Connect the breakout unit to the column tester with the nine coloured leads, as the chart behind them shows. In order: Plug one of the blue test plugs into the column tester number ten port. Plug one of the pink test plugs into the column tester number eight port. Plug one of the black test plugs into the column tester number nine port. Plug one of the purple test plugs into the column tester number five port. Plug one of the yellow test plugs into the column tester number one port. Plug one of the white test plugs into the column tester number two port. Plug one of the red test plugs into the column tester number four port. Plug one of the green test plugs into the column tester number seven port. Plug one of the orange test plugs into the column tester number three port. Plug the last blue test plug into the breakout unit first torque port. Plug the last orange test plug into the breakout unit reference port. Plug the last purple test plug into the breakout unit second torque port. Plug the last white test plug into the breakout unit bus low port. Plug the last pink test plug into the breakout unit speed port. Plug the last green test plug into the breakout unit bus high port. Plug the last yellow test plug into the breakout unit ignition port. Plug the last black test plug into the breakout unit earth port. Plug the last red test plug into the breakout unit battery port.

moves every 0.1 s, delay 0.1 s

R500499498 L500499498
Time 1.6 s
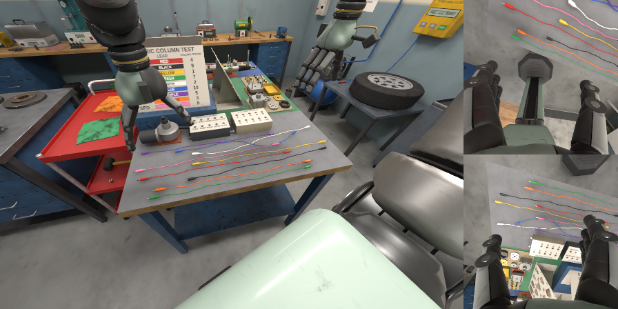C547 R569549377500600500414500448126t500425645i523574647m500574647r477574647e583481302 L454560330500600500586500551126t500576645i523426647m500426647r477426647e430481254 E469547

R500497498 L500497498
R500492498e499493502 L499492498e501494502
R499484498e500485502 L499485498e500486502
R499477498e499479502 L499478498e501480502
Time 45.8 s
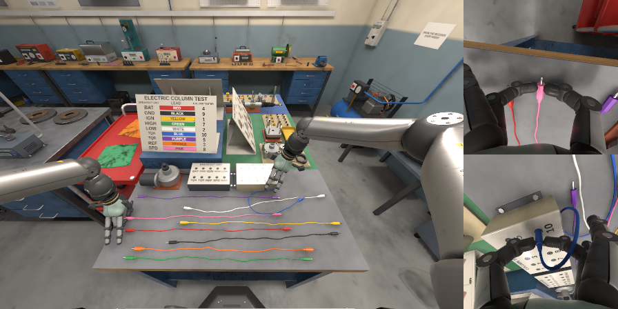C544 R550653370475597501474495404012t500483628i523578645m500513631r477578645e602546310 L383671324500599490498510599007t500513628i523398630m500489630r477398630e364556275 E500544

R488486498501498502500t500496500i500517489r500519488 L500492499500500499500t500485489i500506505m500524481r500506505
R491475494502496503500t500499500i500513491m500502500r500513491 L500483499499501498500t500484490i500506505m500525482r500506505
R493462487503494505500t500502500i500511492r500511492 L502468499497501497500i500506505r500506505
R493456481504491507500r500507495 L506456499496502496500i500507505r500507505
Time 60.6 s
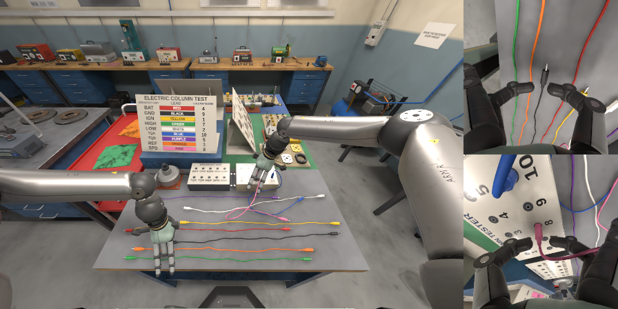C544 R529651371472596503473495404023t500479628i523603629m500520630r477602630e593547315 L440665300502599489489511599018t500519629i523400631m500483630r477400631e376560292 E500544

R492467490503494503500
R494457483504492505500
R495459479505490508500e524482485
R494471476505488509500e526490484
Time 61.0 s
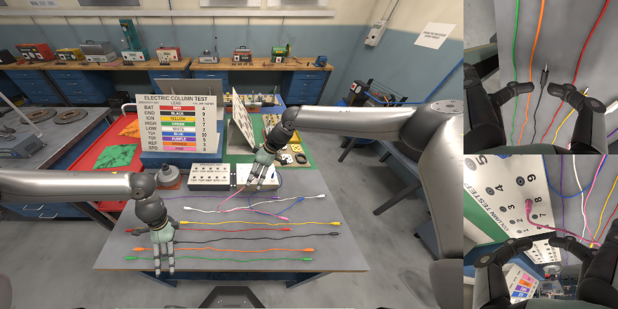C544 R525636366465594505483499402022t500479629i523603629m500519630r477602630e598541312 L440665300502599489489511599018t500519629i523400631m500483630r477400631e376561292 E500544

R493481475506486510500e525497484
R492486476507485511500
R492489476507485511500
R492489476506485510500
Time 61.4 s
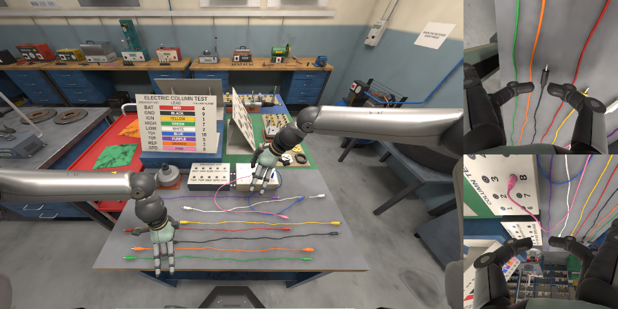C544 R522628356451587505503508400022t500479629i523603629m500519630r477602630e609538305 L440665300502599489489511599018t500519629i523400631m500483630r477400631e376560292 E500544

R492489476506486510500
R492489476507486511500
R492489476507486511500
R492488476507485511500
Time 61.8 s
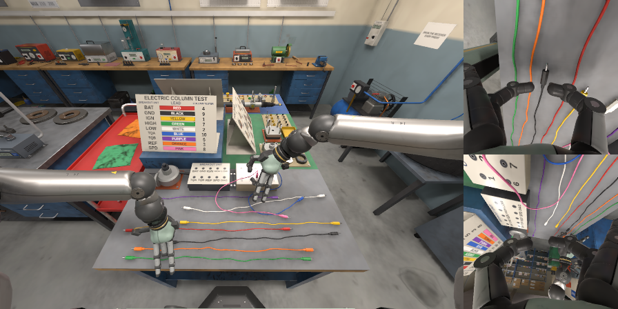C544 R518623346437578502521520404022t500479629i523603629m500519630r477602630e618541299 L440665300502599489489511599018t500519629i523400631m500483630r477400631e376560292 E500544

R492489476506485510500
R492489476506486510500
R492489476507486511500e509503491
R492489476507485511500
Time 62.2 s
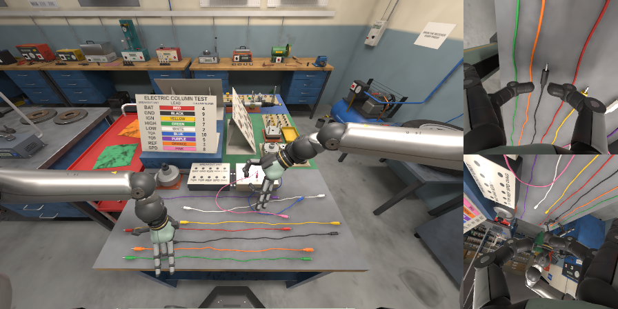C544 R514618336427568495537534413022t500479629i523603629m500519630r477602630e623544294 L440665300502599489489511599018t500519629i523400631m500483630r477400631e376560292 E500544

R492489477506486510500
R492490478506487509500
R494492483505489508500
R496494488503493505500
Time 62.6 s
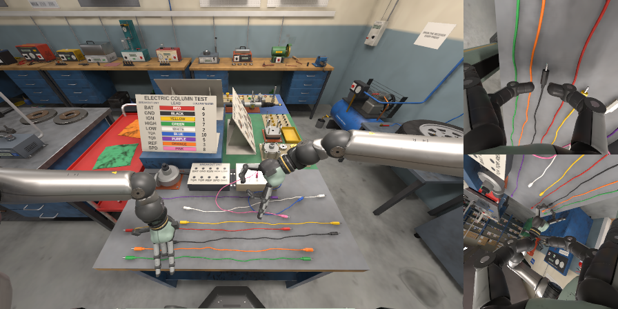C544 R510613327420558486547548426022t500479629i523603629m500519630r477602630e626545291 L440665300502599489489511599018t500519629i523400631m500483630r477400631e376561292 E500544

R498497493501496503500
R499498497
R500499499500500500500
hold
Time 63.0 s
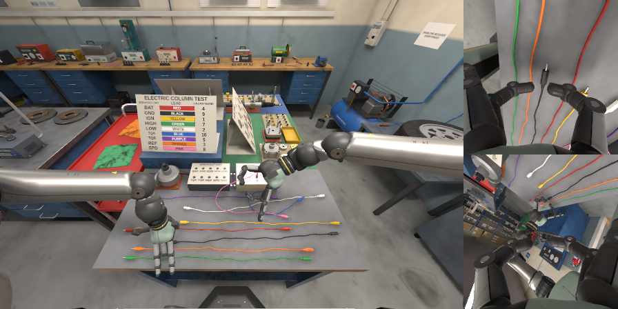C544 R509612325418555482549551429022t500479629i523603629m500519630r477602630e626546290 L440665300502599489489511599018t500519629i523400631m500483630r477400631e376560292 E500544

hold
L498500500
L496500500501502501500
L494502500501504501500
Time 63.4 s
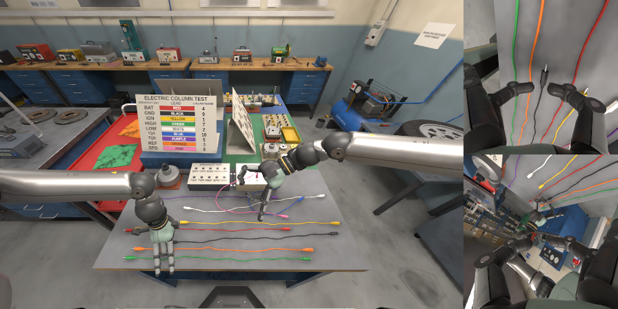C544 R509612325418555483549551429022t500479629i523603629m500519630r477602630e626546290 L440665301501599489489511599018t500519629i523400631m500483630r477400631e376560292 E500544

L494505501500505500500
L495508501500504500500
L498510500
L500510499
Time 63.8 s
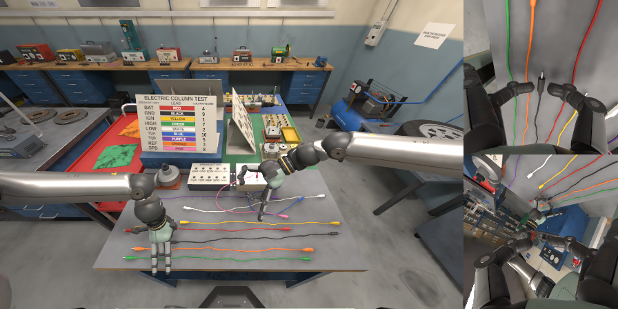C544 R510612325418555483549551429022t500479629i523603629m500519630r477602630e626546290 L437668301500599490495510599018t500519629i523400631m500483630r477400631e375561292 E500544

L500509499
L500506499
hold
hold
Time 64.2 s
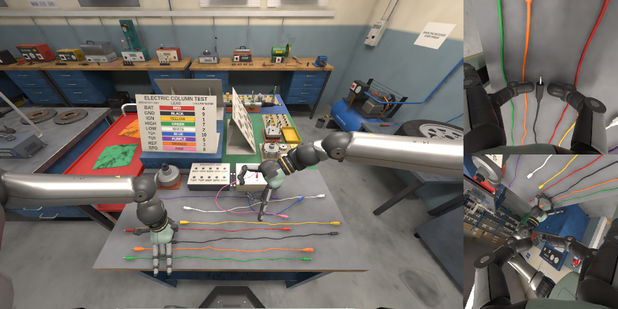C544 R510612325418555483549551429022t500479629i523603629m500519630r477602630e626546290 L437671301500599490495510599018t500519628i523400631m500483630r477400631e376563292 E500544

L500495498t500500501
L500489498
L501484499500499500500
L502484499500498500500
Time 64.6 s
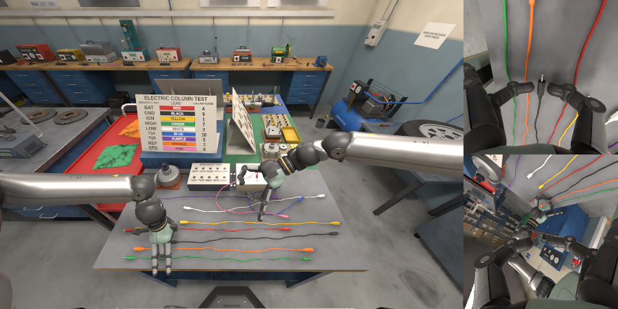C544 R510612325418555483549551429022t500479629i523603629m500519630r477602630e626546290 L437668301500599490495510599018t500519629i523400631m500483630r477400631e375562291 E500544

L504490498500495500500
L506497497500492500500e503497504
L506500497500493500500
L504500498500495500500
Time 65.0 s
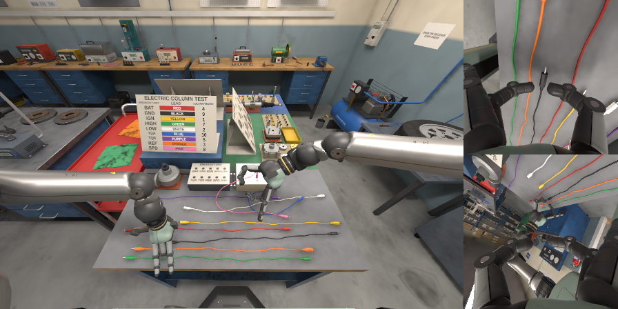C544 R510612325418555483549551429022t500479629i523603629m500519630r477602630e626546290 L439665301501599490487510599018t500519629i523400631m500483630r477400631e375561292 E500544

L502500498
hold
R499499498
hold
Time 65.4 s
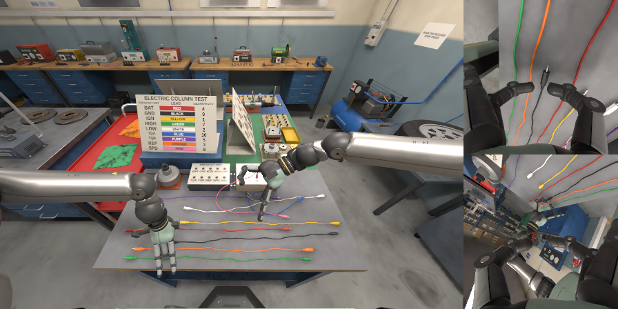C544 R509613325418555483549551429022t500479629i523603629m500519630r477602630e626546290 L440666300501599490484510598018t500519629i523400631m500483630r477400631e376561292 E500544

hold
L499499500500501500500
L497500500500503499500
L496500500500505499500
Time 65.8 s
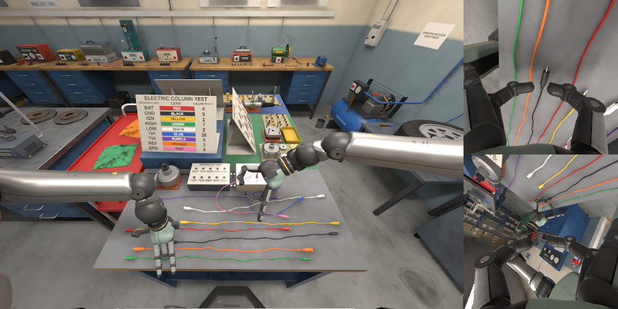C544 R509613325418555483549551429022t500479629i523603629m500519630r477602630e626546290 L440666300501599490485510598018t500519629i523400631m500483630r477400631e376561292 E500544

L495501500500506500500
L495502501500506500500
L497505501500505500500
L499508500
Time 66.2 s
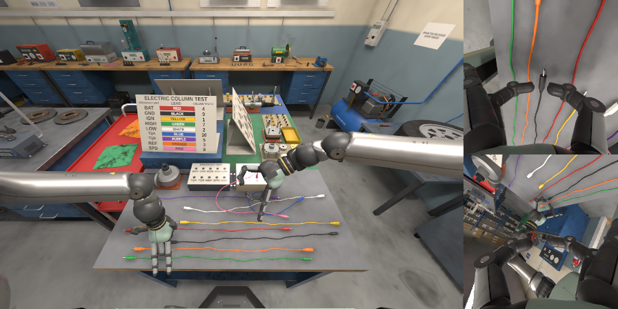C544 R509613325418555483549551429022t500479629i523603629m500519630r477602630e626546290 L438667301501599489493511599018t500519629i523400631m500483630r477400631e375561291 E500544

L500510499
L500510499
L500509499
L500505499
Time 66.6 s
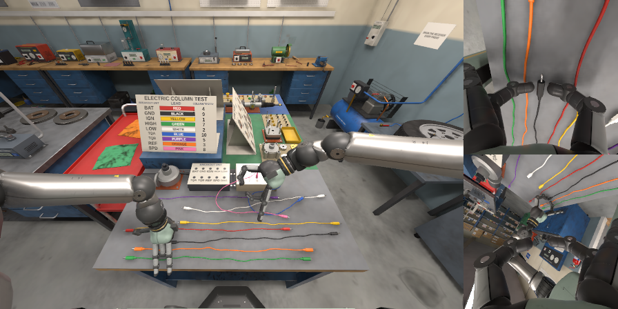C544 R509613325418555483549551429022t500479629i523603629m500519630r477602630e626546290 L438671301501599489495511599018t500519629i523400631m500483630r477400631e375563292 E500544

hold
hold
L500495498
L500490498t500501501
L501485498
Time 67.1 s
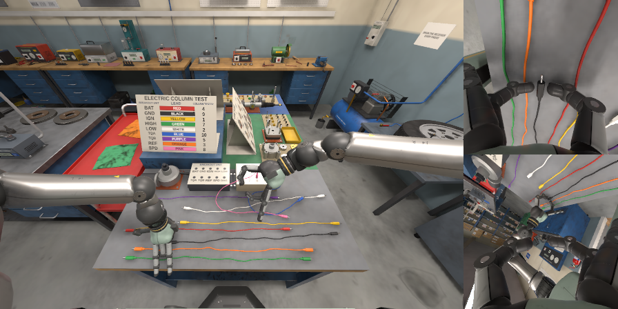C544 R509613325418555483549551429022t500479629i523603629m500519630r477602630e626546290 L438670301501599489495511599018t500518629i523400631m500483630r477400631e376563292 E500544

L503484498500499500500
L507490497500497500500
L509497496500497501500
L506500498500498501500
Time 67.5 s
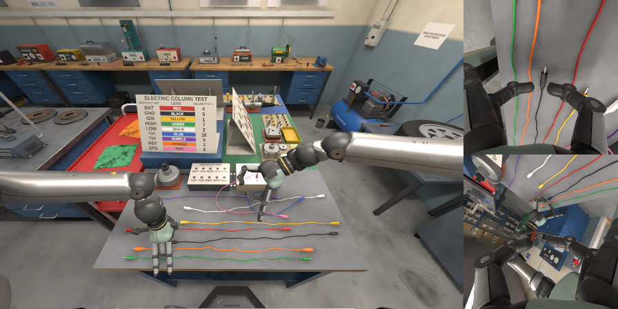C544 R509613325418555483549551429022t500479629i523603629m500519630r477602630e626546291 L440666301501599490492511599018t500519629i523400631m500483630r477400631e375561292 E500544

L502500499
hold
hold
hold
hold
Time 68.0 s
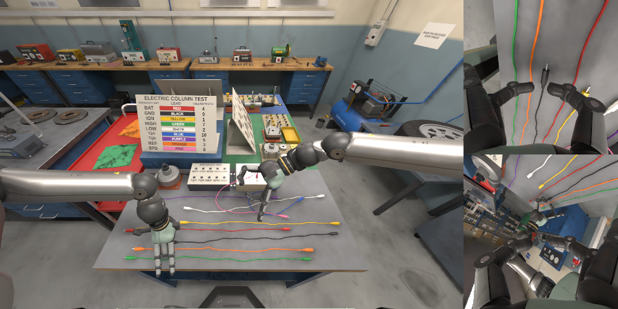C544 R509613325418555483549551429022t500479629i523603629m500519630r477602630e626546290 L441666300501599490491510599018t500519629i523400631m500483630r477400631e377561293 E500544

L497499500500502500500
L494500501500503500500
L493503502500503500500
L494507501500503500500
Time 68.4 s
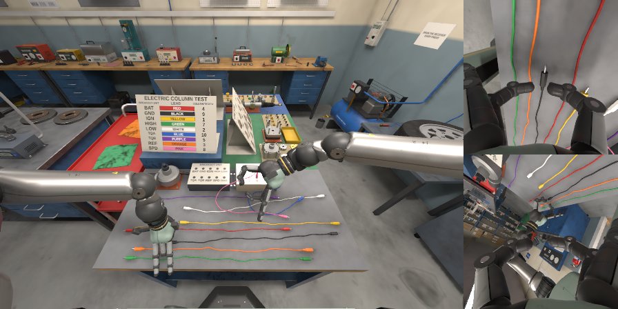C544 R509613325418555483549551429022t500479629i523603629m500519630r477602630e626546290 L439666301500599489494511599018t500519629i523400631m500483630r477400631e376561292 E500544

L496509500
L499510500
L500509500
L500507499
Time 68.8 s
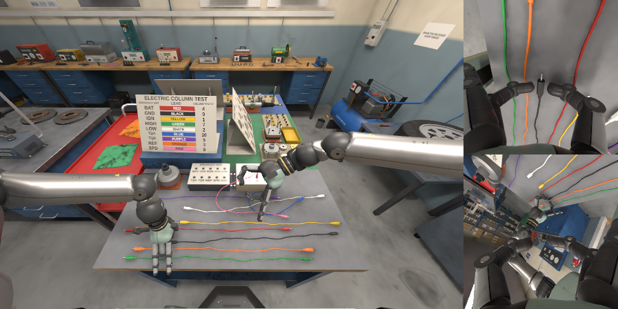C544 R509613325418555483549551429022t500479629i523603629m500519630r477602630e626546290 L438670301500599489496511599018t500519629i523400631m500483630r477400631e376563292 E500544

L500504499
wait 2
Lt500499500i500498498m500501500r500498498
L501501498500501499500t500496500m500505500e500498501
hold
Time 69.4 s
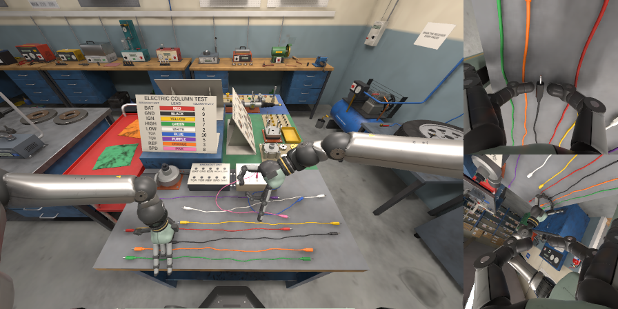C544 R509613325418555483549551429022t500479629i523603629m500519630r477602630e626546291 L438672302500599489496511599018t500518628i523400631m500483630r477400631e376564292 E500544

L500500498500500500500i500497497m500505500r500497497
Lt500497501m500505500
Lm500505500
Lt500496498i500498498m500509495r500498498
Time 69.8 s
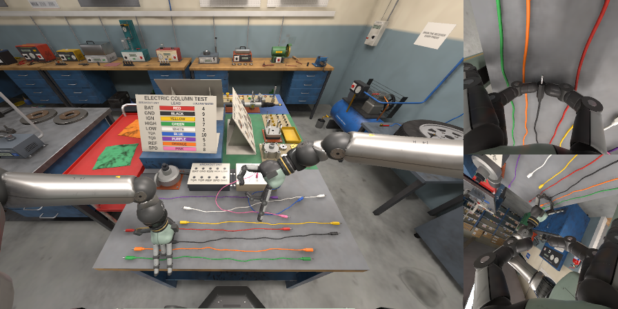C544 R509612325418555483549551429022t500479629i523603629m500519630r477602630e626546290 L438671301501599490496510599008t500514628i523401632m500488631r477401632e376563292 E500544

L500499499t500490493i500501501m500518486r500501501
L499494499t500485488i500504503m500525479r500504503
L500485500499501498500t500485489i500506504m500523482r500506504
L500470500497502496500t500484490i500506504m500525482r500506504
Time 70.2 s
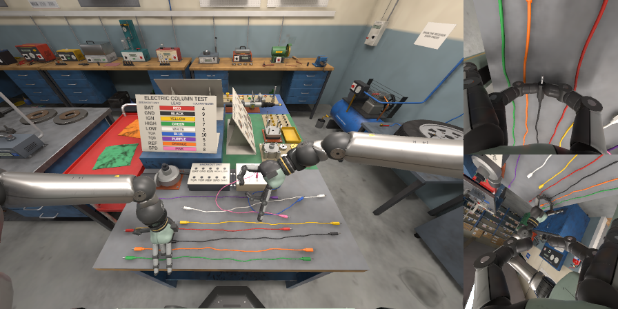C544 R509612325418555483549551429022t500479629i523603629m500519630r477602630e626546290 L438670301501599489497511599004t500513627i523404635m500491629r477404635e376563292 E500544

L502459501496502495500i500507504r500507504
L511457505494503493500i500507504r500507504
L521459510491505490500i500507504r500507504
L531469516489506488500i500507504m500525481r500507504e513488517
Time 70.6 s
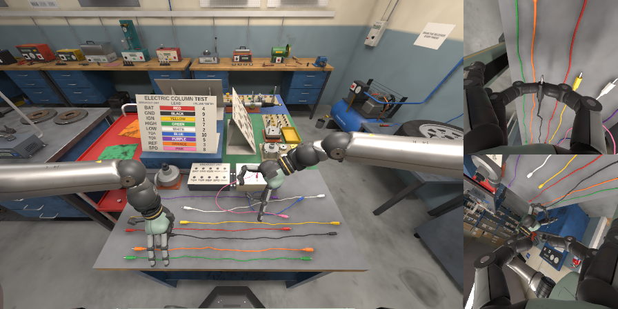C544 R509612325418555483549551429022t500479629i523603629m500519630r477602630e626546291 L440655303508598484500516599004t500512627i523412639m500491630r477412639e372556289 E500544

R501500500 L538479520489505487500i500507504r500507504e520492524
L540485520489505487500i500507503r500507503
L541486520489506486500
L542487520489506486500
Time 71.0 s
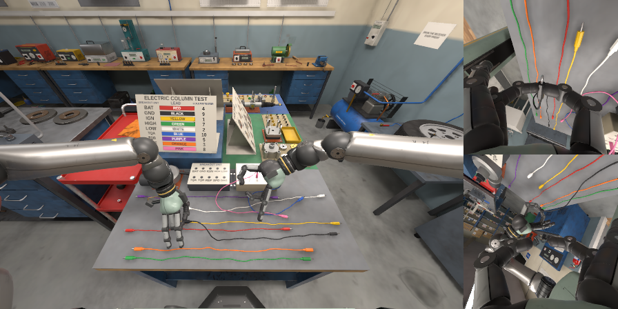C544 R509612325418555483549551429022t500479629i523603629m500519630r477602630e626546290 L457644311526590464515533593004t500512627i523421644m500491630r477421644e379552297 E500544

L541487520489505486500
L542487521489505486500
L541488521489505487500
L542488520490505486500
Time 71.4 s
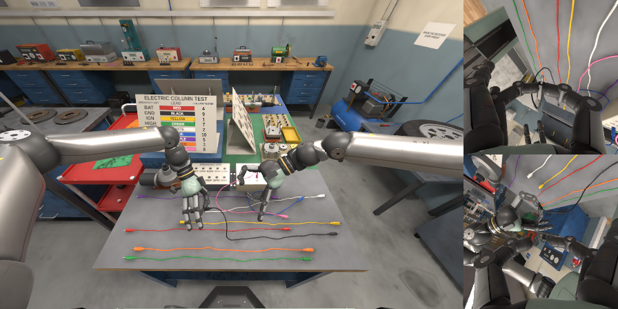C544 R509612325418555483549551429022t500479629i523603629m500519630r477602630e626546290 L476638320540575448530544585004t500512627i523422645m500491630r477422645e394555308 E500544

R500500499 L542488520490505486500
R498505501 L539489518490505487500
R495511504 L535490516491505489500
R492519508 L526492512493503491500
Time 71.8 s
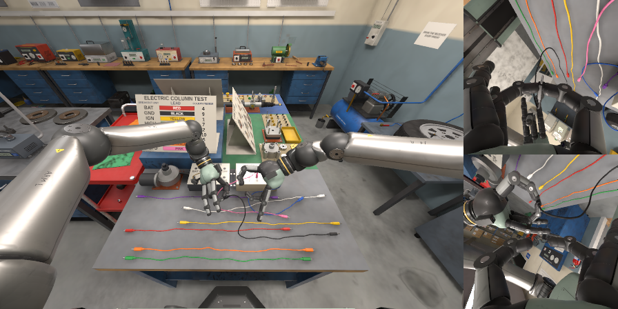C544 R509614326418555483549551429022t500479629i523603629m500519630r477602630e626546291 L494633329548557434545549575004t500512627i523422645m500491630r477422645e414557318 E500544

R490524511501500501500 L516494508496502494500
R488525510 L505497503
R488523509 L500498499
R491518507
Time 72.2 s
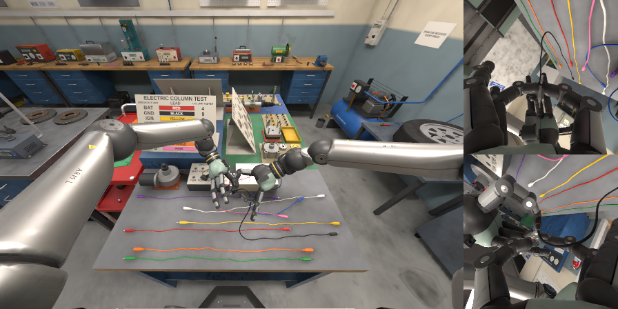C544 R504624330418554483549551429022t500479629i523603629m500519630r477602630e620551296 L500631332550550429551549571004t500512627i523422645m500491630r477422645e429556321 E500544

R494512505
R497506502
R499502500
L500499498
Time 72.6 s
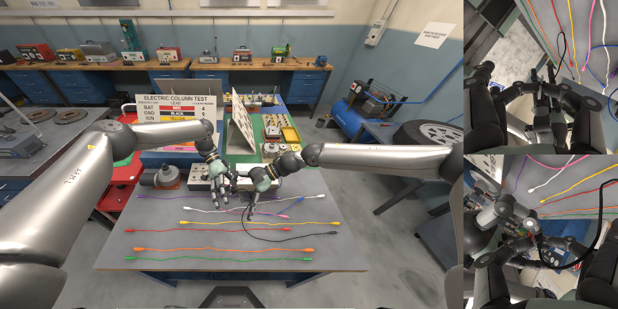C544 R503629332418554483549552430022t500479629i523603629m500519630r477602630e617554300 L500631332550550430550549571004t500512627i523422645m500491630r477422645e429556321 E500544

hold
hold
hold
L498499498
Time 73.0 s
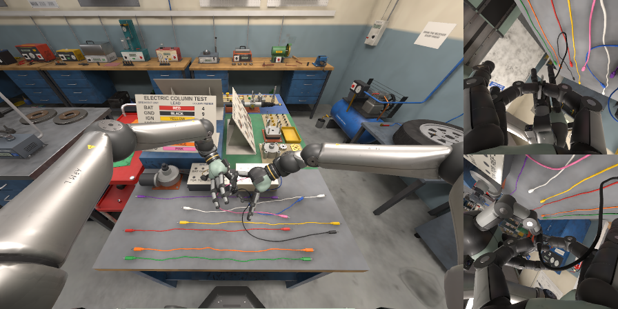C544 R503629332418554483549552429022t500479629i523603629m500519630r477602630e617554300 L500631332550550430550549571004t500512627i523422645m500491630r477422645e429556321 E500544

R498499499 L498500497
hold
hold
hold
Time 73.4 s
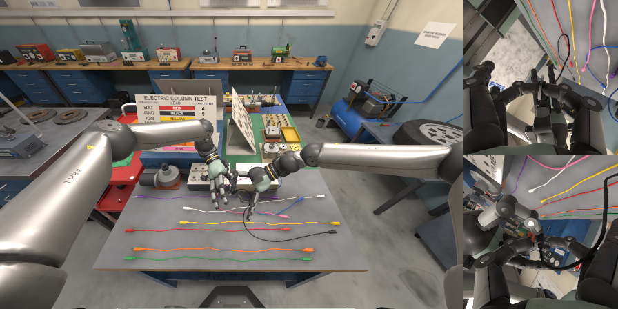C544 R502629332418554483549552429022t500479629i523603629m500519630r477602630e617554300 L500631332550550430550549571004t500512627i523422645m500491630r477422645e429557321 E500544

hold
hold
hold
hold
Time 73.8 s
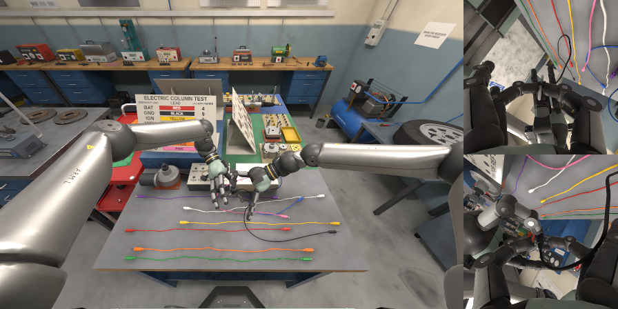C544 R502629332418554483549552429022t500479629i523603629m500519630r477602630e617554300 L500631332550550430550549571004t500512627i523422645m500491630r477422645e428557321 E500544

hold
hold
R501499496t500501500m500499500
R501499495t500504500m500496500
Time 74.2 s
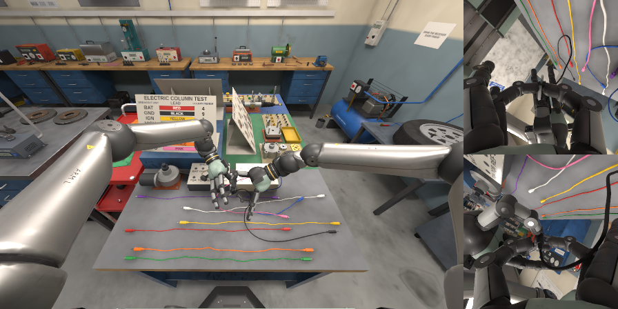C544 R502629332418554483549552429022t500479629i523603629m500519630r477602630e617554300 L500631332550550430550549571004t500512627i523422645m500491630r477422645e429557321 E500544

R501499496t500505500m500495500
Rm500495500
Rt500499500m500495500 L499499498
Rm500495500
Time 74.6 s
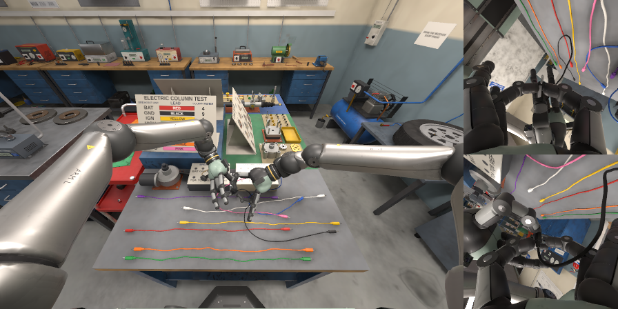C544 R503629331418554483549552429015t500482629i523603629m500515630r477602630e617554299 L500631332550550430550549571004t500512627i523422645m500491630r477422645e428557321 E500544

Rm500495500
Rm500495500
Rm500495500
Rm500495500
Rt500507498i500498502m500493496r500499501
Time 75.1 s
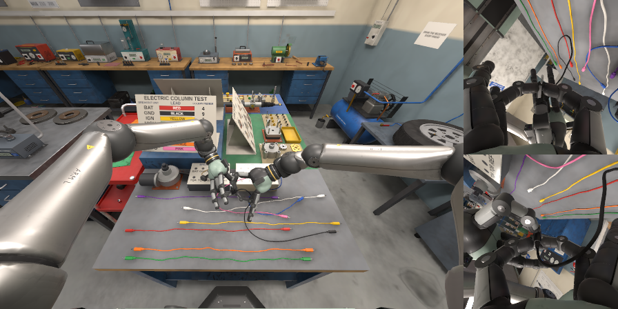C544 R503629331418554483549551429009t500481629i523603629m500507631r477602630e618554299 L499631332550550430550549571004t500512627i523422645m500491630r477422645e428557321 E500544

Rt500514493i500496504m500484487r500497503
Rt500519488i500494505m500477479r500494505
Ri500493506m500476479r500492506
Rt500519489i500494505m500474478r500494505 Lt500488492m500520487
